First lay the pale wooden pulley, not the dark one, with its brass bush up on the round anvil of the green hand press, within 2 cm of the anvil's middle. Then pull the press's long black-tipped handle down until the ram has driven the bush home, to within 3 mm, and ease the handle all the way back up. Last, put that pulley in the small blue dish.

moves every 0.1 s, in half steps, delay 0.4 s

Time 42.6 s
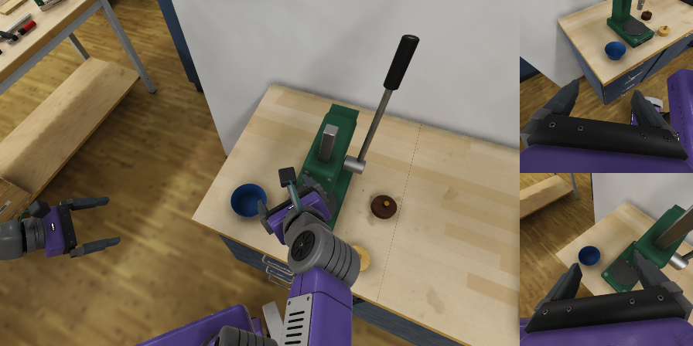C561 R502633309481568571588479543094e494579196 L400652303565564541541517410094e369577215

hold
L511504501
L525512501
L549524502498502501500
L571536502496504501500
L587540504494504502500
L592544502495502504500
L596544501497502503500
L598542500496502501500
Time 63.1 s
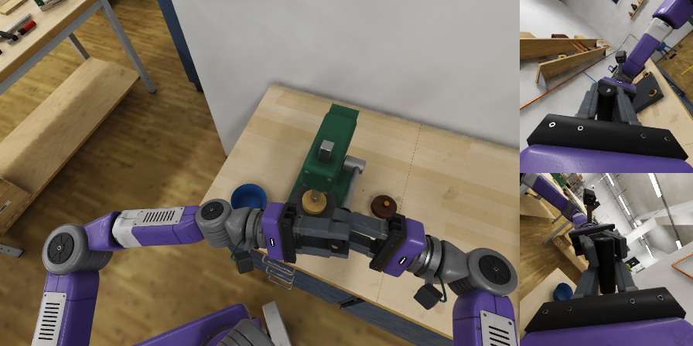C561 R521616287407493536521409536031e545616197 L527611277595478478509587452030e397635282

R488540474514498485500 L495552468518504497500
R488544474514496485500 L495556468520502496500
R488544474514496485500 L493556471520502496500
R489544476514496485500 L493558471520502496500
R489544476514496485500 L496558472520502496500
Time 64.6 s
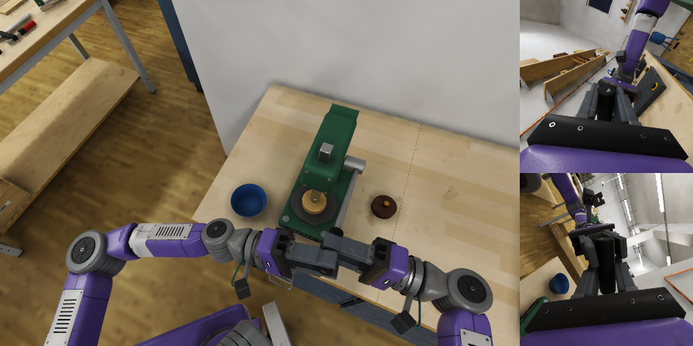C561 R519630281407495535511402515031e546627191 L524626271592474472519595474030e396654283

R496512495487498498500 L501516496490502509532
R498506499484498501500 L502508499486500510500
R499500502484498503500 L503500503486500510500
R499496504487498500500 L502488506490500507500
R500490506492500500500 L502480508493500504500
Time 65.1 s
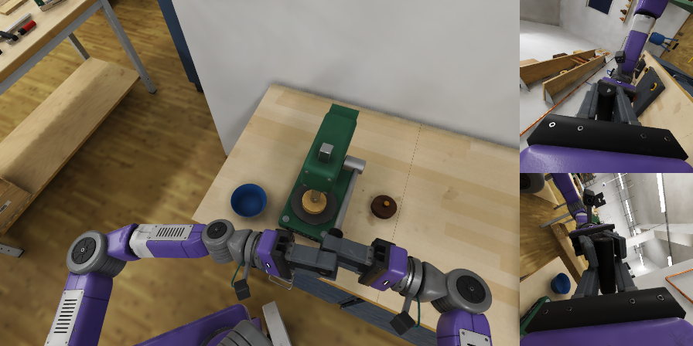C561 R518630281406496535511402517030e546627191 L523627270593475472517594471029e396655283

R500486508492500500500 L503478510491500505500
R501480510488500503500 L503476510491500505500
R501476512487500504500 L496474514489498505500
R504472513485500504500 L487472520485498506500
R505468517483500505500 L476470526483500507500
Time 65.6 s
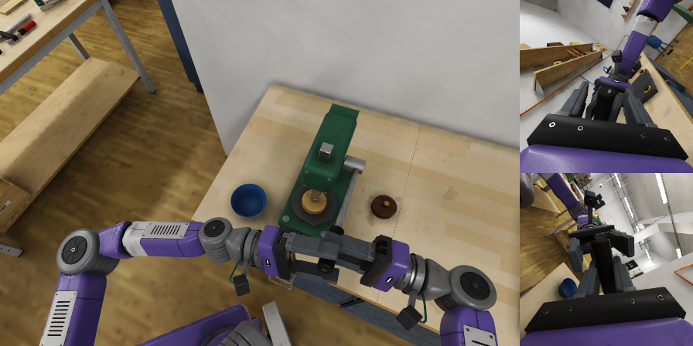C561 R519628281406496534515406529028e545622192 L524624271594478474510591460062e395649283

R506464521481500506500 L467466530481500508500
R509460524478500509500 L463460538479500508500
R511456530476500509500 L462460542478500511532
R515452535472500510500 L467482543480496510500
R516452539472500510500 L473506543481492508500
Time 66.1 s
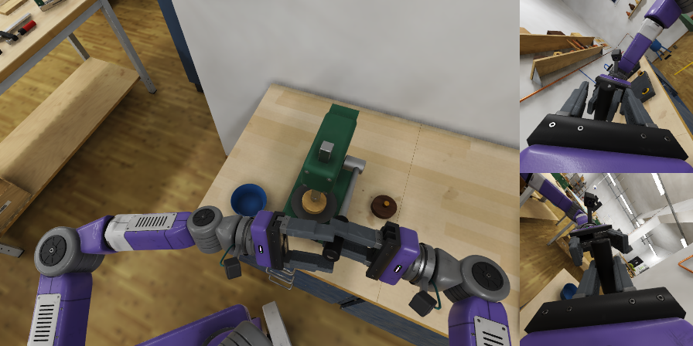C561 R520619285406495535521411541028e544616196 L521616276596481477505586449062e392638282

R516454541472500512500 L480538545478488509500
R517456545473504514500 L486560544474484512500
R519462544477510519500 L491574540473482514500
R519466542481518522500 L494578537471482515500
R519470542484522523500 L497580538470482513500
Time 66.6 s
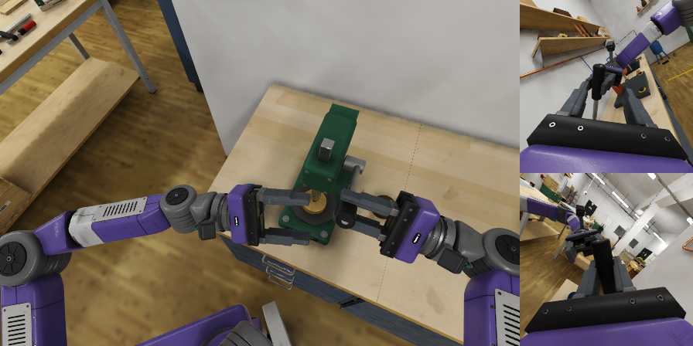C561 R524606293407493536529426561028e543607205 L512611288598485485501574433062e383625277

R519472542485524525500 L497582540472482512500
R519474544484524523500 L497586540472482512500
R522476546481524522500 L497588540471482515500
R522478546481524522500 L500590542471482515500
R522482546481526522500 L502592543472482512500
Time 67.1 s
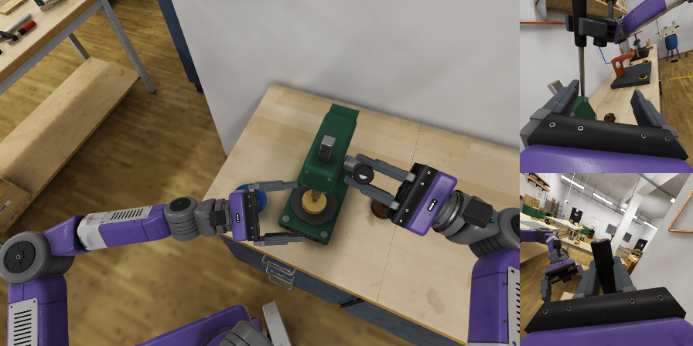C561 R529596304413485547547445569027e542602212 L510632299600496504505553416094e378633279

R522484548481528520500 L505592544470482513500
R524486547481528520500 L505590544471482515500
R525488549480528518500 L506588542473482514500
R525490549480528518500 L507586544473480514500
R525494549480528516500 L508580541472482512500
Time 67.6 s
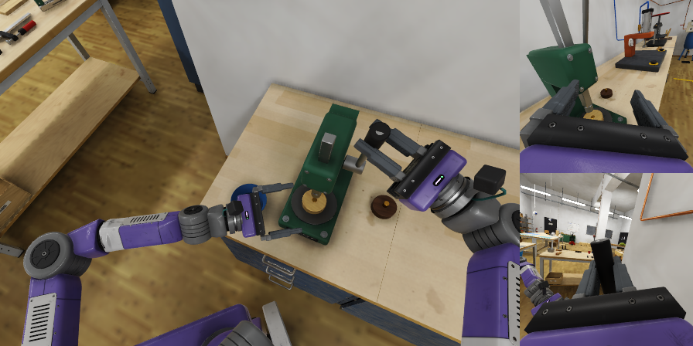C561 R535590316427479566568467565027e538597213 L510657311597512520516530406094e380646281

R525496549479528514500 L509572537474484512500
R525498549479528514500 L508554527480488510500
R524502547479528513500 L505534517487492506500
R524504545478526511500 L501516510495494504500
R524506547478526511500
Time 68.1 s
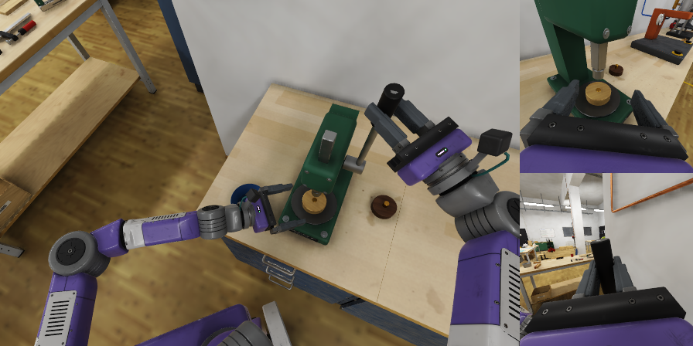C561 R541587328446484583584488552028e533591216 L512680322590531530529507405094e387652282

R524508547478526511500 L500500500500500500500
R524510545478526509500
R520512540479526506500
R518512534481524506500
R514510527485520504500
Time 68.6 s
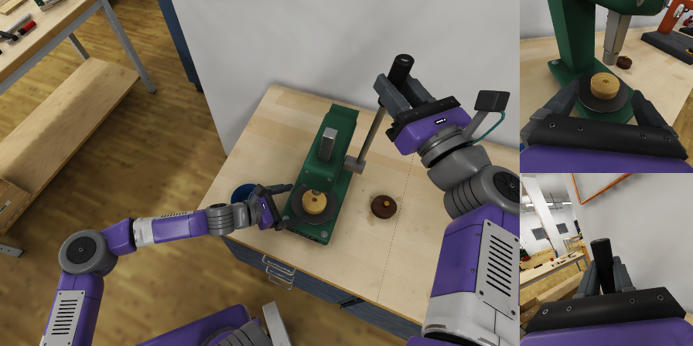C561 R548587341467497594594505533027e525584223 L513687326587537532535500406094e392652283

R510508520488516503500
R508506514490512503500
R505506511492510502500
R505506509492510502500
R504504507494508502534
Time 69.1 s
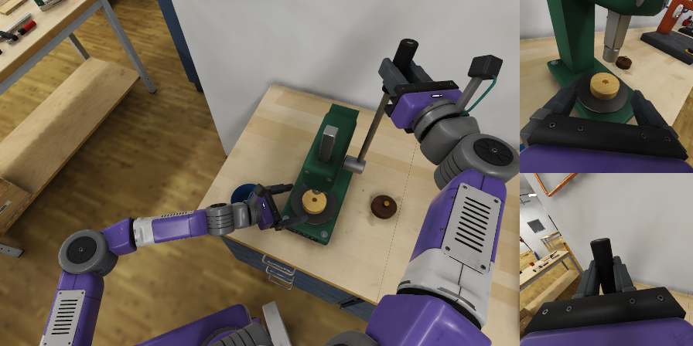C561 R553589351483512598598514515028e518579232 L513687326587537532534500406094e392652283

R501504504496506501500
R501502502
hold
L500500500
hold
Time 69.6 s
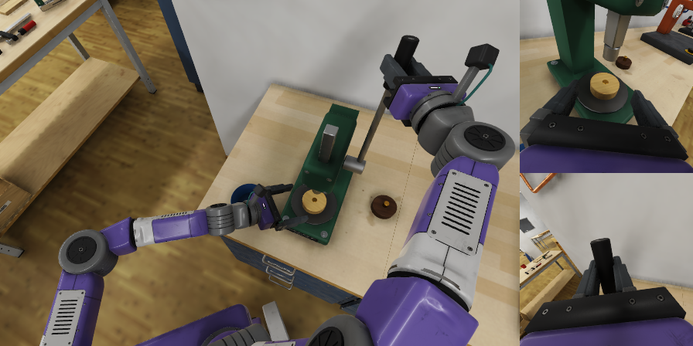C561 R554591353488517598598515509028e516578236 L513687326587537532534500406094e392652283

R499500498
R500496485
R505494467
R506490444
R508486427500500500532
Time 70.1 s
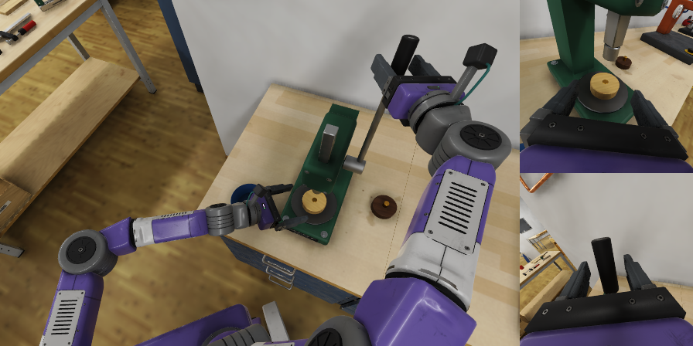C561 R554591354490518598599515507062e516578235 L513687326587537532534500406094e392652283

R507484419
R508486421
R507490440
R503494462
R501498483
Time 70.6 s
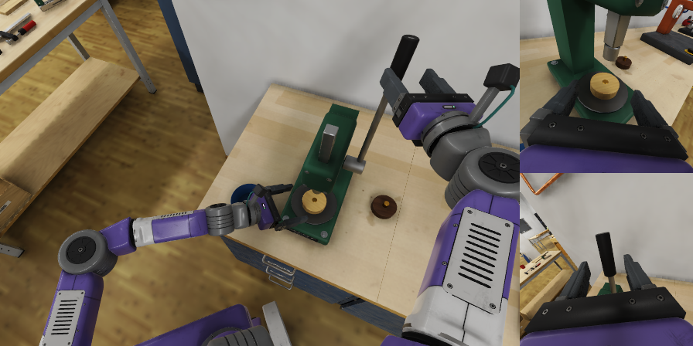C561 R556588340490517598599515507062e517579224 L513687326587537532534500406094e392652283

hold
R500500500
hold
L502500501
L514506506
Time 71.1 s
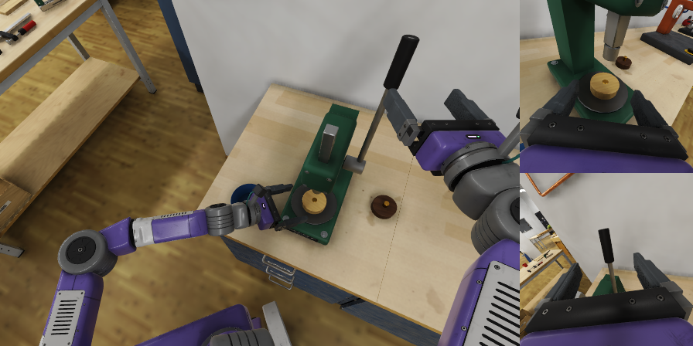C561 R557586328490517598599515507094e515580212 L513687326587537532534500406094e392652283

L529516512
L547526518498500501500
L561530522
L554526520
L536520515
L515510508
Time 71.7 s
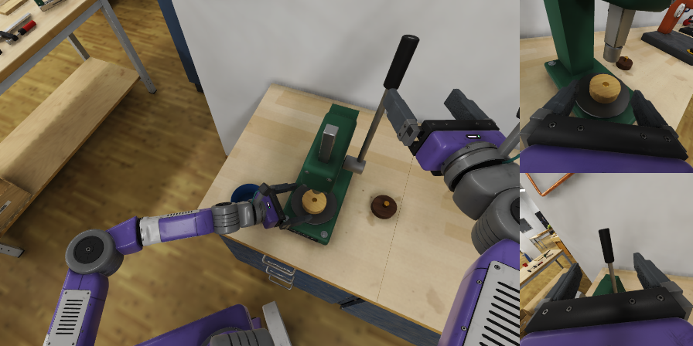C561 R557586328490518598599515507094e515580212 L516689327587537532534500406094e396652283

hold
L501500502
L500500500500500500472
L500500500
hold
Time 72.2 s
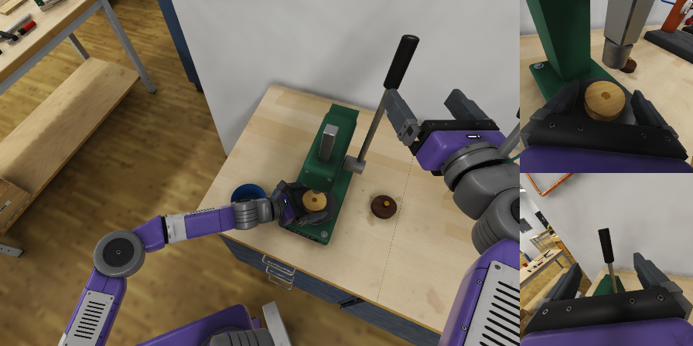C561 R557586328490518598599515507094e515580212 L528694331587537531534500406094e412649282

hold
hold
hold
L500498500
L495486497500500500494
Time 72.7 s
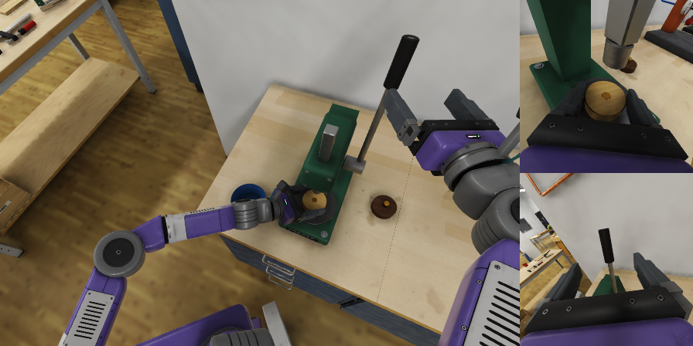C561 R557586328490518598599515507094e515580212 L528695331587537532534499406071e413649282

L486476496
L473476493501498502500
L461480488499498502500
L439484491495492506500
L424488495491486513500
L424494505489482518500
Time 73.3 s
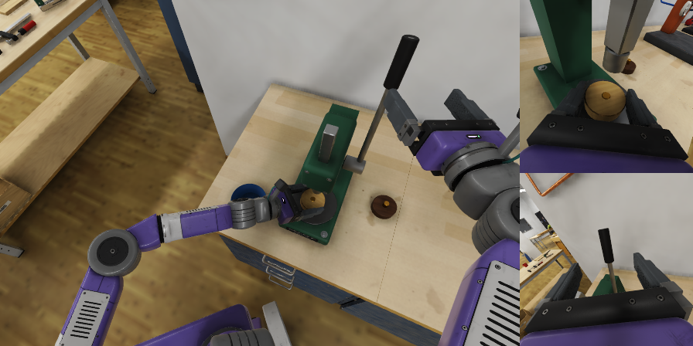C561 R557586328490518598599515507094e515580212 L526691331587538532535500406071e410648282

L435500513487480520500e467460495
L437506519486478523500e477460494
L433506522486478523500
L426504524485478521500
L422504525485478521500
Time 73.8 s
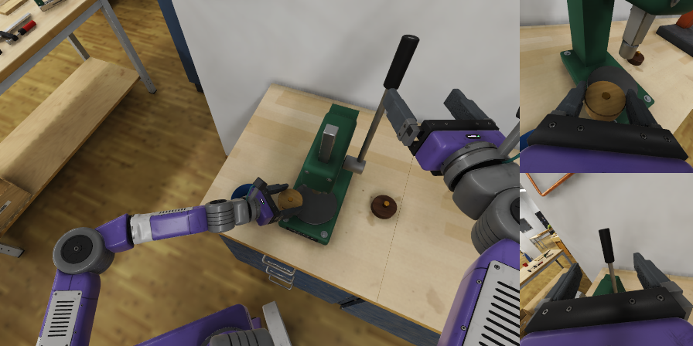C561 R557586328490518598599515507094e515580212 L510688330580547538544498410071e394646283

L424504524485478521500
L431502520487480520500
L448502515492486515500
L467502510495490510500
L485502504
